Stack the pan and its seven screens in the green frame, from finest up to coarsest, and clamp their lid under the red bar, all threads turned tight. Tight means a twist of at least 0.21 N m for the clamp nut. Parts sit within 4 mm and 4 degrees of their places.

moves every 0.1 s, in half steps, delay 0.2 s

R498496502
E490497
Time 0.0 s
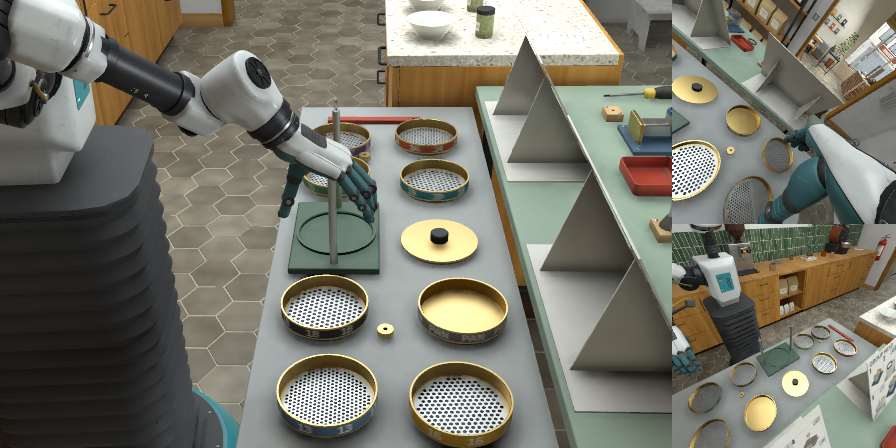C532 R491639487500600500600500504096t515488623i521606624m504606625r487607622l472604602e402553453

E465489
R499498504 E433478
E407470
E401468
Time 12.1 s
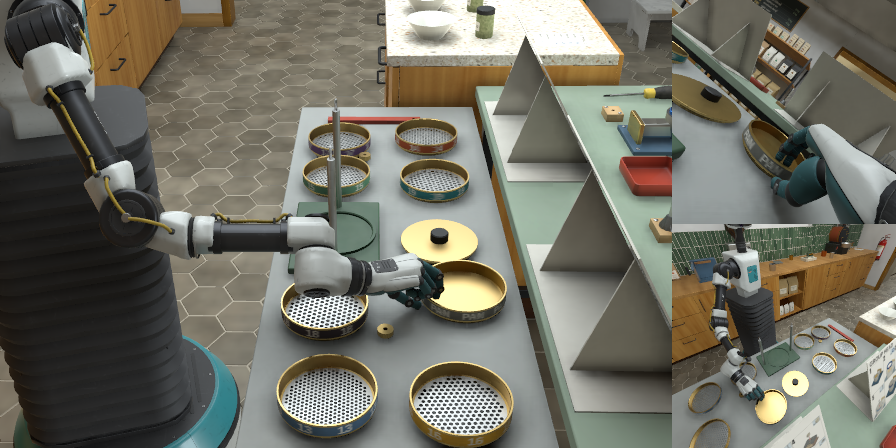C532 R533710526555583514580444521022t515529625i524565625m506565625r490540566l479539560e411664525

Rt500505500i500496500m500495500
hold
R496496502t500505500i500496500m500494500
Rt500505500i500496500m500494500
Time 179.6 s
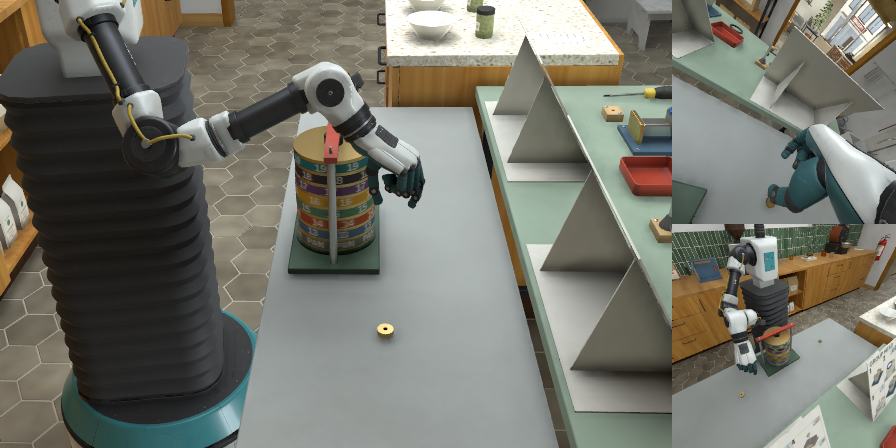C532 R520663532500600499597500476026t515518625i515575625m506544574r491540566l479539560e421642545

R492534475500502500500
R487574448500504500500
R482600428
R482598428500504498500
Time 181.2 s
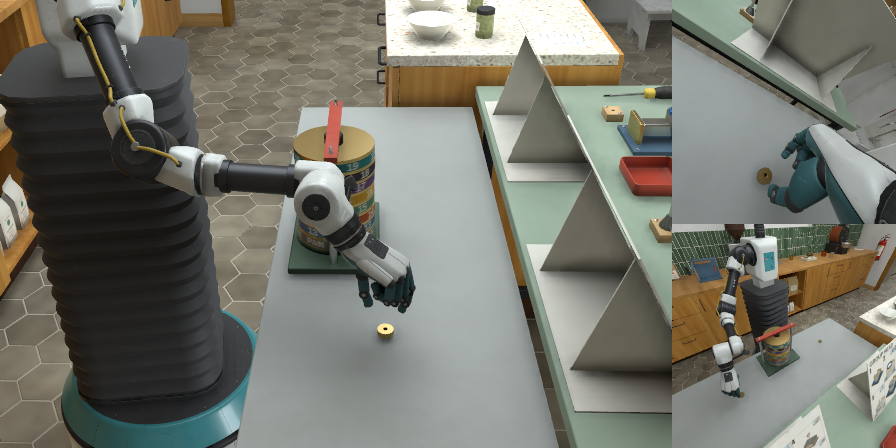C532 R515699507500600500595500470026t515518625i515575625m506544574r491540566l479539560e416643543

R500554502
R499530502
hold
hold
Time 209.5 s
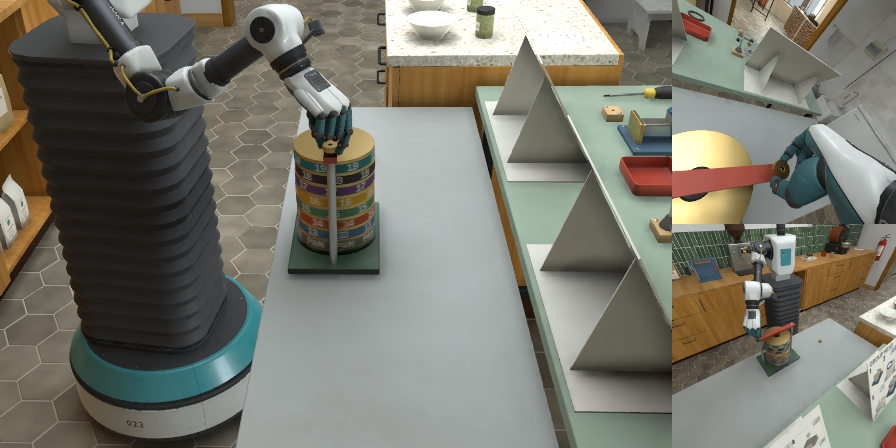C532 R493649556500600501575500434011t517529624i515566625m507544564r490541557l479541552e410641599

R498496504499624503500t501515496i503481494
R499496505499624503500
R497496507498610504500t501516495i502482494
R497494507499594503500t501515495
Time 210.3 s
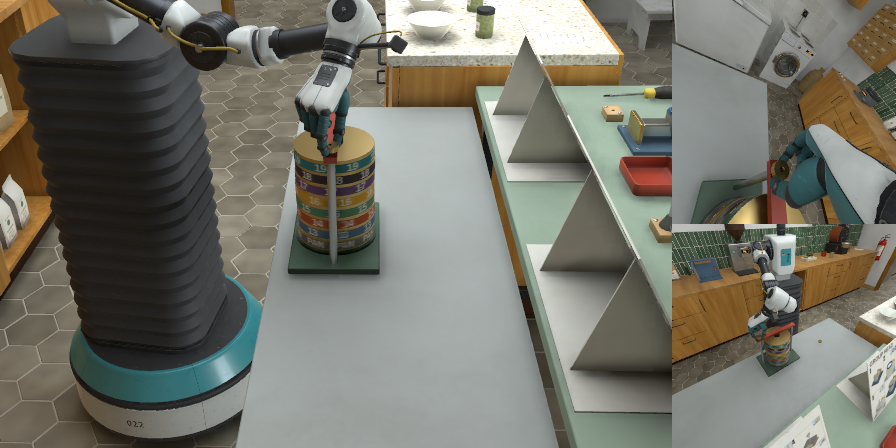C532 R493649556500600500443500418012t517528624i516565625m507545563r490543556l478542551e436620614

hold
hold
R497496507500468500500t500511497i502489497
R497496507500438500500t500503499i501497499
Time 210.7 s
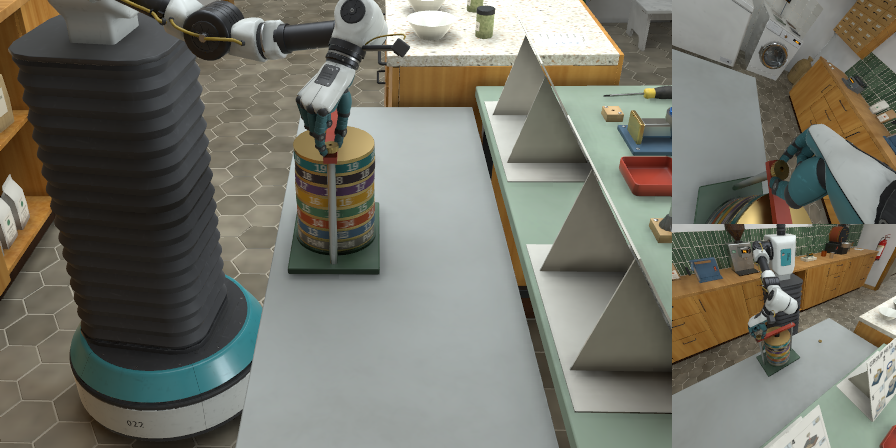C532 R493649556500600500437500422012t517528624i515565625m507545563r490543556l478542551e438615613

R496496505500416500500t500498500i501501500
R498496504500402500500t499496500i500503500
R499496503500386500500t499495500i500503500
R499496503500380500500t499497500
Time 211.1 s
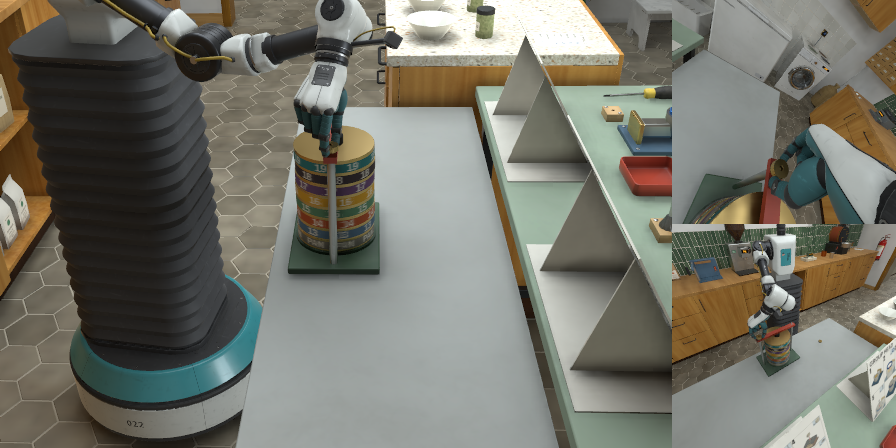C532 R492649557499600500473500404014t518527624i515567626m507545563r490543556l478542551e433626614

R498496501499378498500
R497496502499378498500
R497494502499376498500i500501500m500500501r500499501l500500501
R497494502500376500500t499499500m500499506r500498503l500498504
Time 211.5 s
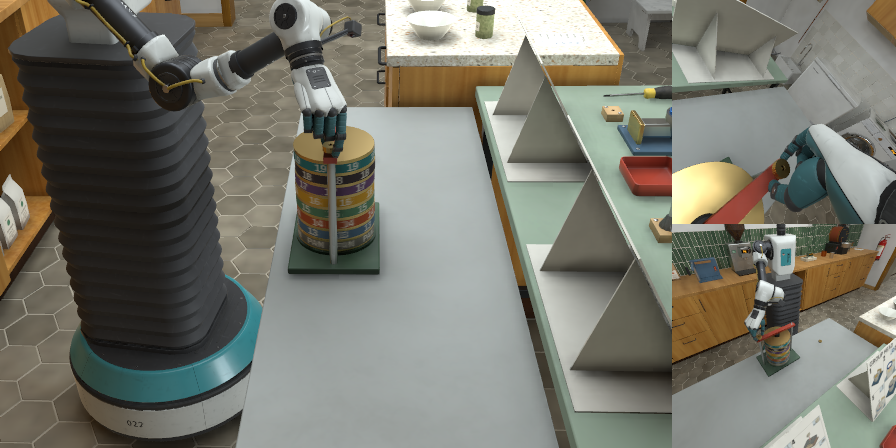C532 R493649557499600500550500413019t517523624i515570626m507545563r490543556l478542551e420639609

R499494503502378499500r500498503
R499496503502378499500m500500506r500499506l500500503
R498496501502378499500t499499501m499500505r500499505l500500503
R498494501502382499500m499500505r500500504l500500503
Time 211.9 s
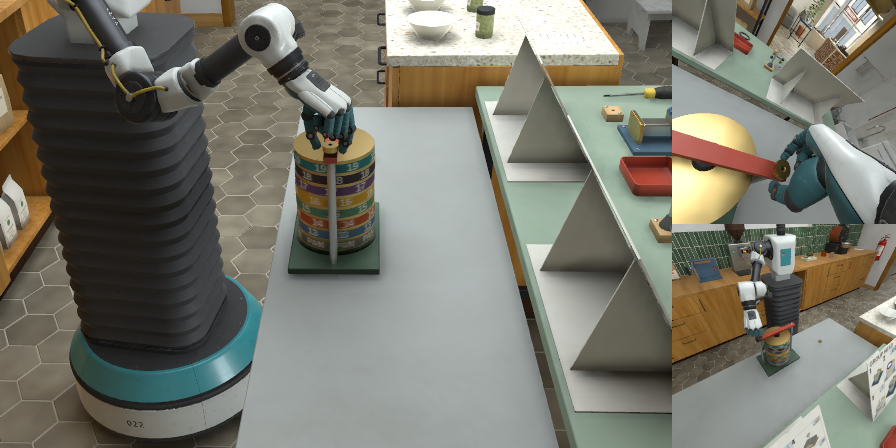C532 R492649557499600499598501478020t516523624i515571626m507543568r490541559l478540554e407639594

R498492501502386499500t499503501i500496500r500500504l501499504
R498494501503404501500t500506500i500495500m500500502l501499503
R498494504502424499500t500506500i500494500
R498496504502436499500t500505499i500496499
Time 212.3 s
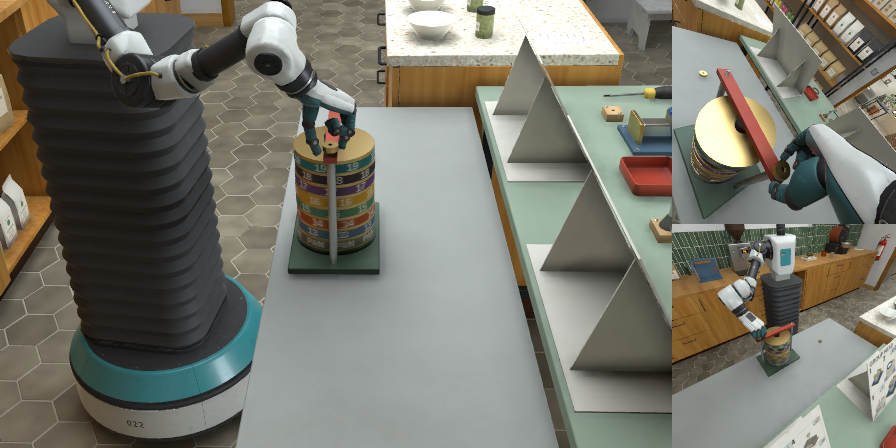C532 R493649556500600499584501554018t515523625i515570626m506543573r490541565l478540559e410628584

R497494502500442500500t500513497i501488497m500500498r500500498l500500498
R498494504500472500500t500517495i502484495m500500497r500500497
R498494504500514500500t500514496i502486496m500500497l501500497
R495496503500548500500t499510498i501492498m500500497r500500497
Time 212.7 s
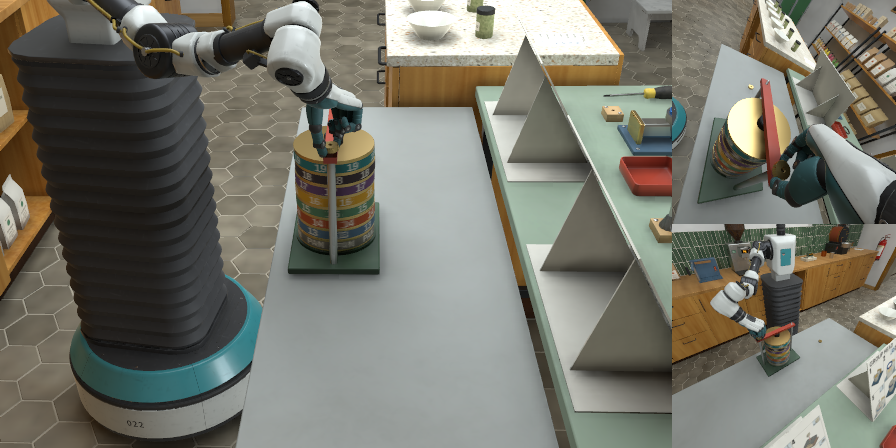C532 R493649556500600500555500583012t516528624i515566625m506543573r490541565l479539558e422614585

R495494503500560500500t500509498m500500497r500500497l501501498
R498494504500574500500m500500497r500500497l501500498
R499496503500590500500m500500497r500500497l500500498
R498496504499606498500t502508498i501492498m500500497l500500498
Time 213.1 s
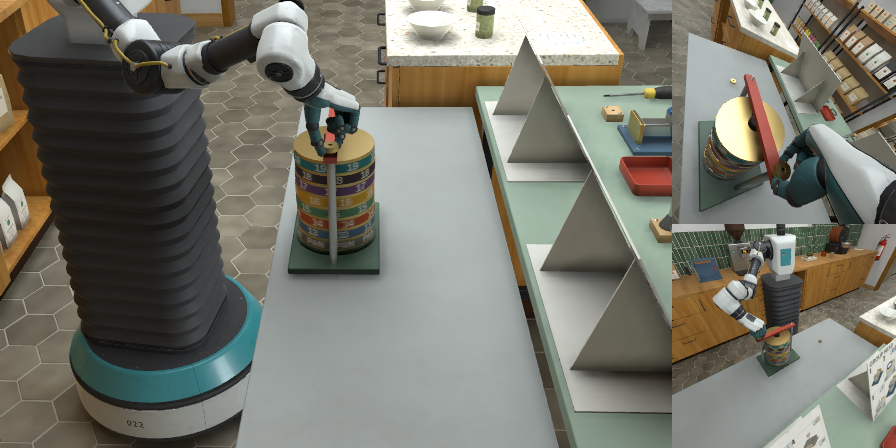C532 R492649557500600500573500568012t514528625i515566625m506543569r490541562l479539556e416621584

R498496504499616498500m500500497r500501497l500500498
R498496504500622500500t502509498i501490498m500500497l500501498
R499496503500624500500t502510498i502488497m500501498
R499496503500624500500t502512497i502486496r499501498l500501499
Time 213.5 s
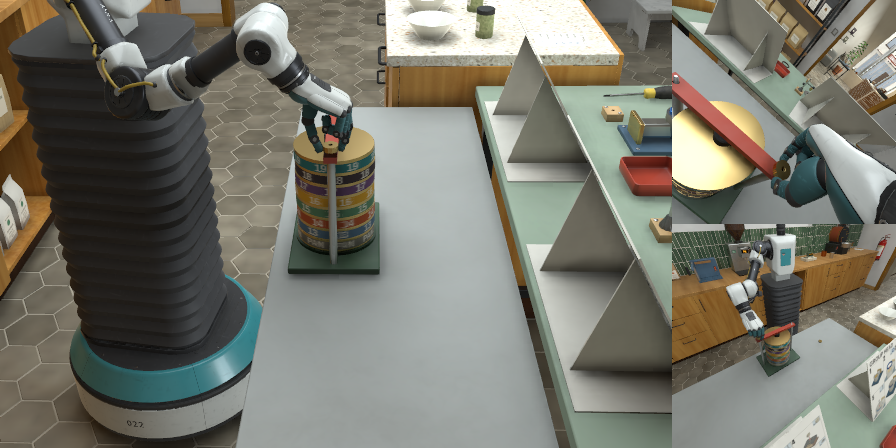C532 R492649557500600500600500498012t515529624i515567625m506543565r491541558l479540553e405635586

R498496504498622501500m500501499l500501499
R497496502499624503500t501511497i501488497r499501499
R497496502499624503500r500501499
R497496502499622503500
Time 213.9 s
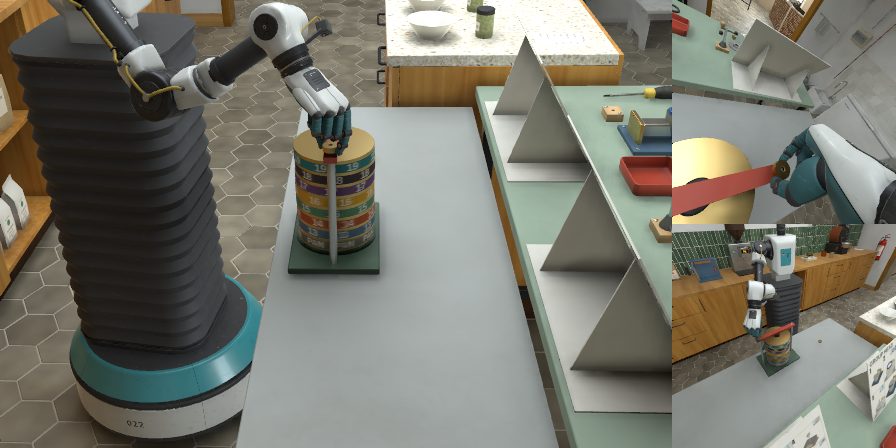C532 R493649556501600500566500425012t516529624i516566626m506545563r490542556l478541551e412642602

R498496504499624503500
R496494505499616503500t500510497i501489497
R496494505499600503500t500508498i501490498
R495494503500586500500t500509498i501489497
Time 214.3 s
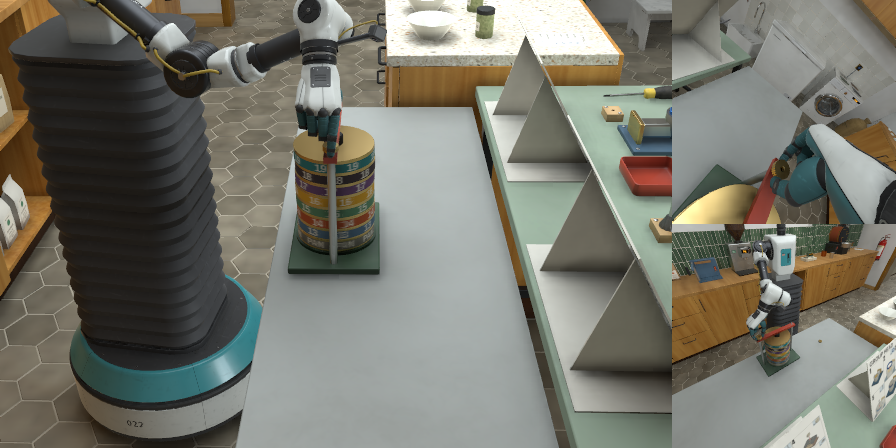C532 R493649556500600501489501401012t516529624i516566626m506545563r490543556l478541551e426634613

R495494503500558500500t500506499i501494499
R496494505500502500500t500502500i500499500
R496496505501448502500t500499500i500502500
R496496505500416500500t500497500i500504500
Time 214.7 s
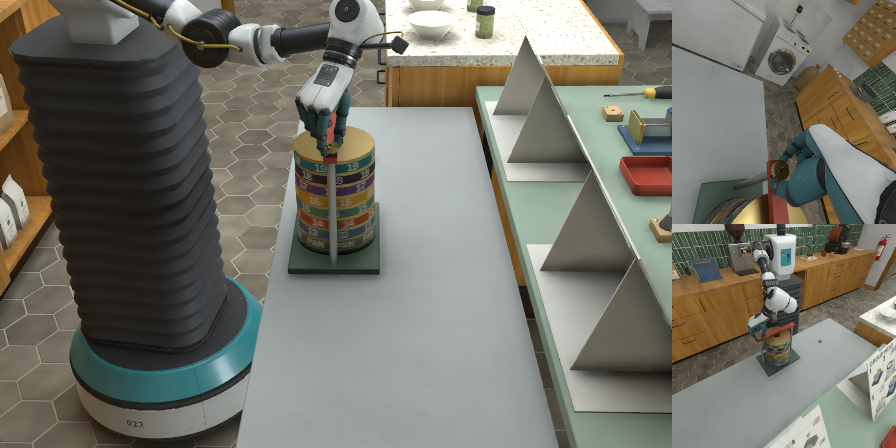C532 R493649556500600500443500418013t516527625i516566626m506545563r490543556l478541551e437618614

R497496502500396500500t500494499i500505499m500500502r500499501l500499501
R499498503500384500500t499495500m500499506r500497503l501498503
R498498501500378500500t499497500i500502500r500498506l500498505
R499496503500378500500m500500506r500499504l500499503
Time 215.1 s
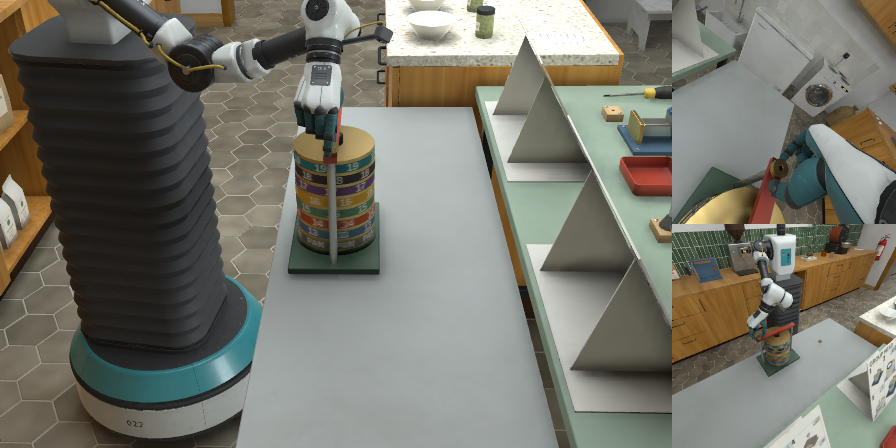C532 R492649557499600500497500400019t516524624i516571625m506545564r490542557l478541552e429631614

R498496501500376500500i499499500m500500506r500500503l500500502
R498496504502376499500r500500502l501500502
R498496504502378499500r500500502
R498496504502378499500m500500501r500500502
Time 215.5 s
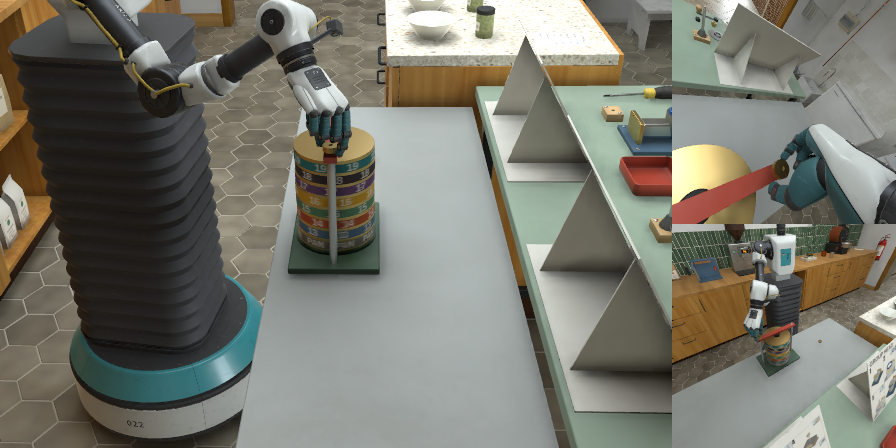C532 R492649556499600499571500430021t516522625i515572625m506544572r490540562l478539556e415641605

R499496503502376499500r500500502l500500502
R499496503503378498500r500500502
R499494503503382498500r500500502l500500502
R498494501502390499500t499506500i500495500
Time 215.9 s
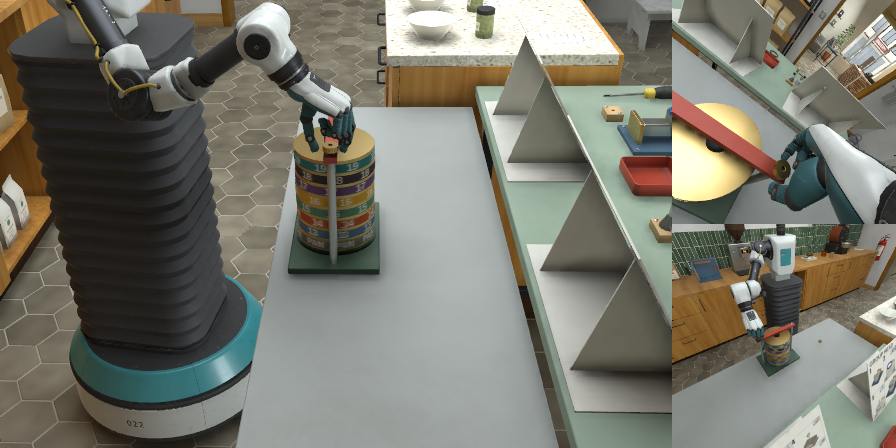C532 R492649557499600498600501505021t516522625i515572625m506543574r490540564l479539558e406636589

R498494501502408499500
R498494504502426499500t499506500i500495500
R498494504500438500500t500502500i500498500
R498494504500448500500t501511497i502489497m500500499r500500499l500500499
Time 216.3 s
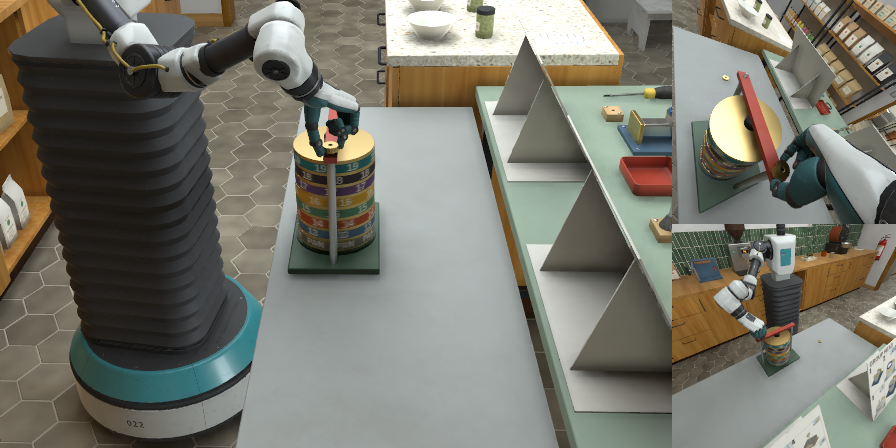C532 R493649556500600499574500567014t515526625i515568625m506543574r490540566l479539560e414623584

R498494504500486500500t502521493i503479493m500500497r500500497l501500497
R496496505500528500500t502522492i503479493
R495496503500554500500t501522493m500500497r500500497l501501497
R496494505500560500500m500500497r500500497l501500497
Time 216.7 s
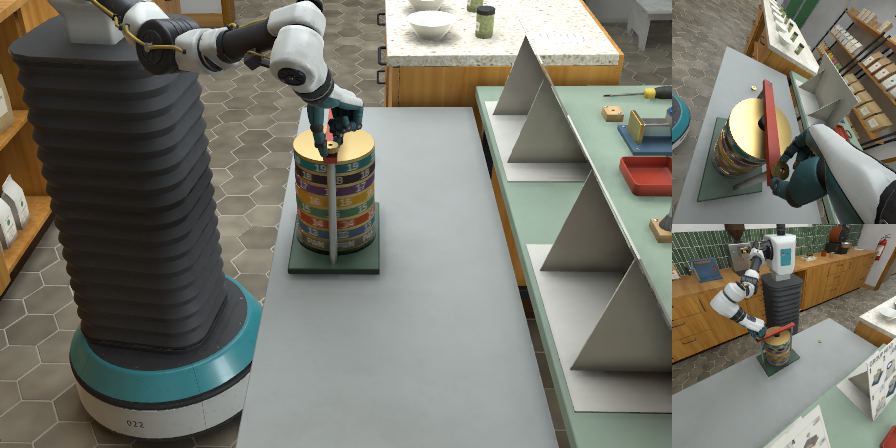C532 R493649556500600500558500582011t515528624i515565625m507543572r490540564l479539558e423612586

R498494504500578500500t503522493i504479493m500500497l500500498
R498496504500596500500t503521493i503480493m500500497r500500497l500500498
R498496504500610500500t504519494i503482494m500500497l500500498
R498496504500618500500t504518494m500500497r500501497l500501498
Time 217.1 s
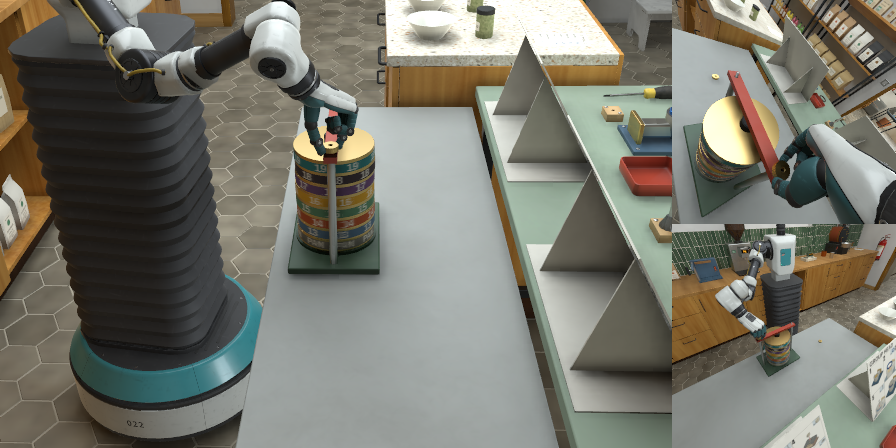C532 R493649556500600499588501547011t514529624i516565625m507544568r490540561l479539555e412625584

R498494504500622500500t504517495i503483495m500500497l500501498
R498494504500624500500t503517495m500501498
R498496504498622501500m500501498r499501499l500501499
R498496504498624501500
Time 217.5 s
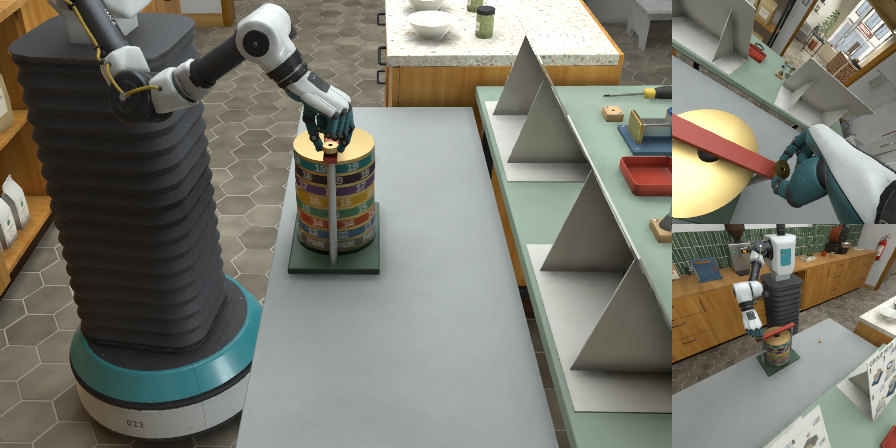C532 R493649556500600500596500471011t515529624i516566625m507544564r490541558l479540552e405638590

R498496504499624503500t502516495m500501499r500501499l500501499
R498494504499624503500i502483495r500501499
R498494504499624503500t502515496
R498496504499622503500r500501499
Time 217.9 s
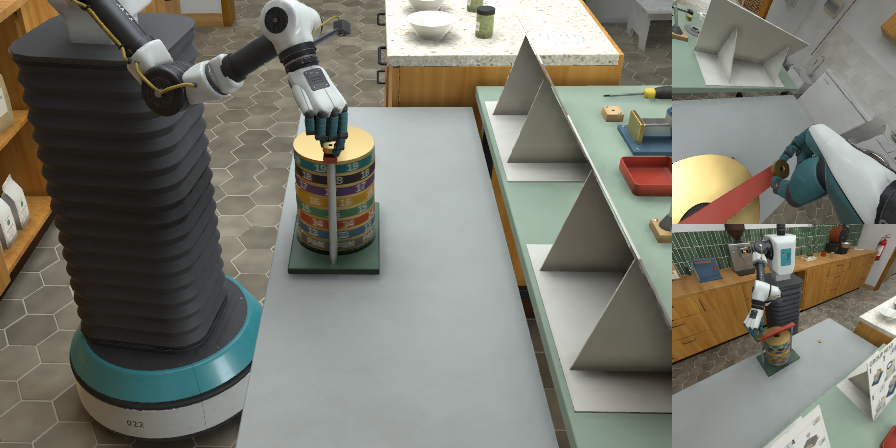C532 R493649556501600501553500415011t515530624i516566625m507545563r490541557l478541551e416641607

R498494504499610503500
R496494505499594503500i502485495
R496494505499584503500t500514496i502485496
R496494505501562502500i502486496
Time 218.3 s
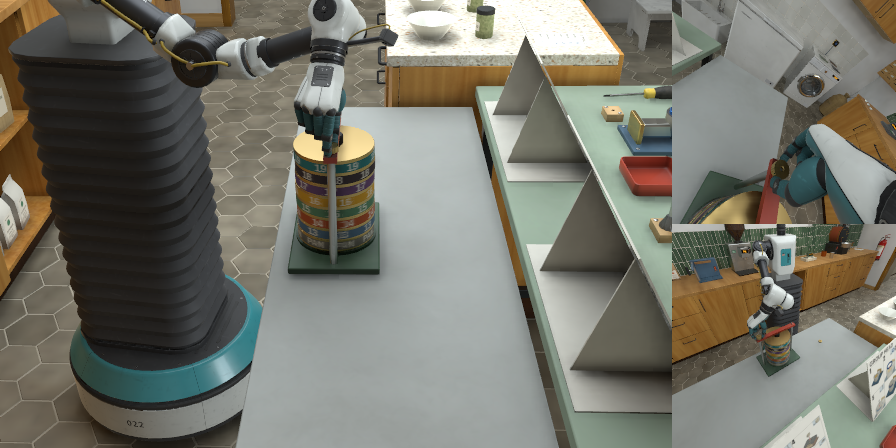C532 R493649556500600501468501405012t516529624i515566625m507545562r490543556l478542551e431629614

R496494505500532500500
hold
R496494505500500500500
hold
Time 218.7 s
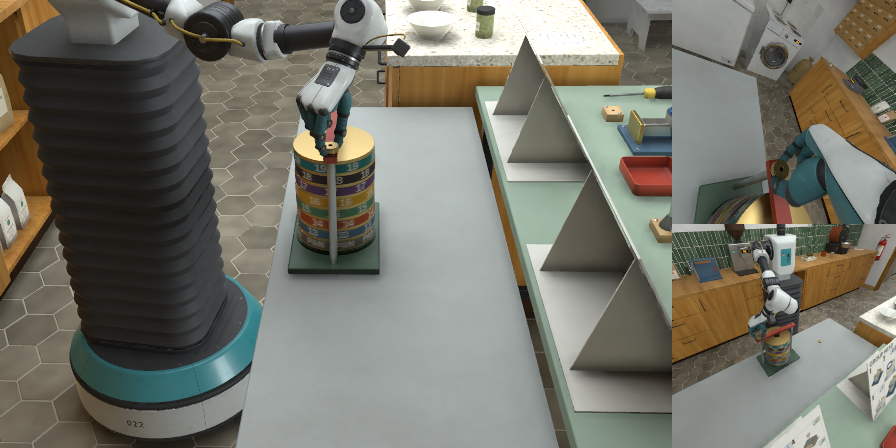C532 R493649556500600500437500422012t516529624i516566625m507545562r490543556l478542551e438615614

hold
R498494504500468500500t500510497i501490497
R498494504500438500500t500503499i500497499
R496496505500416500500t500499500i500501500
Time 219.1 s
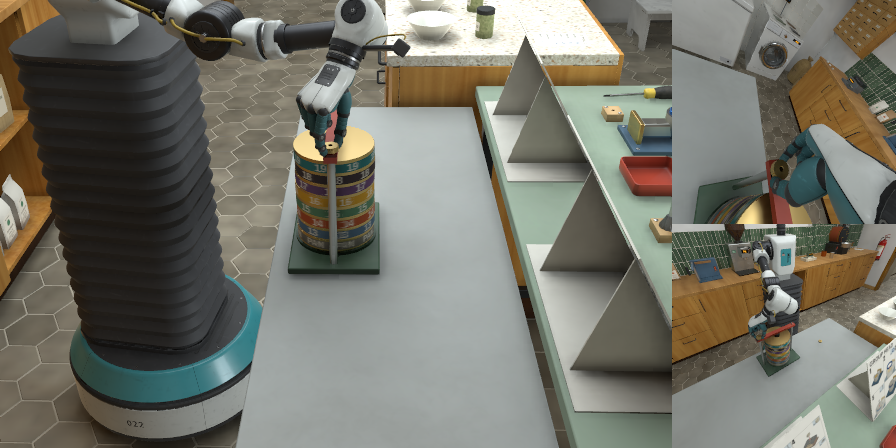C532 R493649556499600500438500422012t516529624i516566625m507545562r490543556l478542551e438615614

R497496502502402499500t499496500i500503500
R498496501502388499500t499495500i501504500
R498496501499380498500
R499496503499378498500t500496500m500500501r500500501l500500501
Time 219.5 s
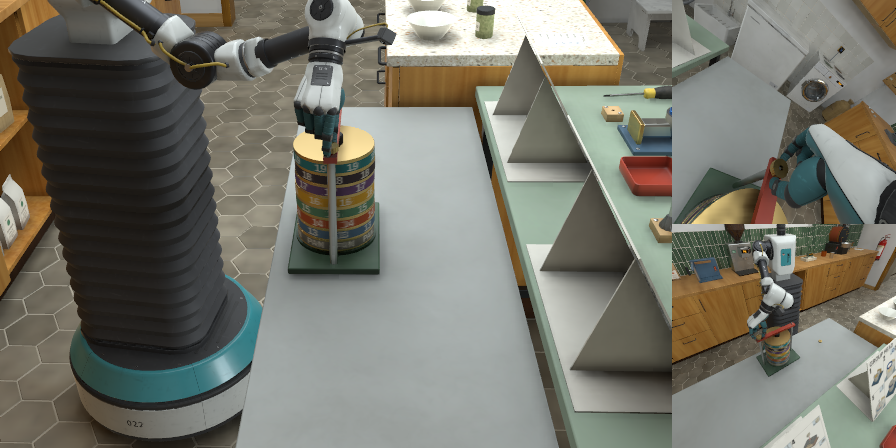C532 R492649557499600501491501400016t517526624i515569625m507545563r490543556l478542551e430630614

R498498504499376498500t499498500m500499505r500500503l500499504
R498496501500376500500i499500500m500498507r500497505l500499503
R497496502500376500500m500498508r500498506l501498505
R499496503502378499500m500500506r500499503l500500503
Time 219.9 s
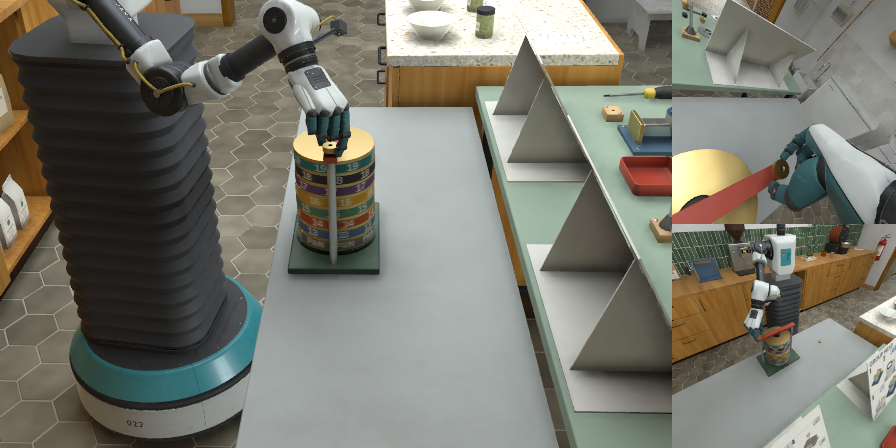C532 R492649557499600500567500426021t516522624i516571625m507544566r490542558l478541553e416641606

R498496504502376499500m499500504r500500502l500500503
R498496504503378498500r500500502l500500502
R498494501503382498500
R498494501502388499500t499503500i500497500m500500501r500500503l501499502
